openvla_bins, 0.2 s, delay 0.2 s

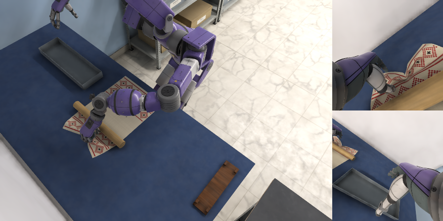R -517 -465 1299, 0 55 83, -68 61 -41, 96, tips 15 -12 123, 21 106 124, 4 106 125, -13 107 122. L -356 125 1201, 0 55 83, 67 -62 41, 29, tips 15 -16 125, 15 -77 126, 6 -44 75, -10 -40 66. Base. Camera 1107, 0 -55 -83

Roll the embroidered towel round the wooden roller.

128 128 128 128 128 128 255 128 128 128 128 128 128 128 128 128 128 128 128 128 131 133 128 128 128 78 128 128 128 128 128 128 128 128 128 128 128 128 128 128 128
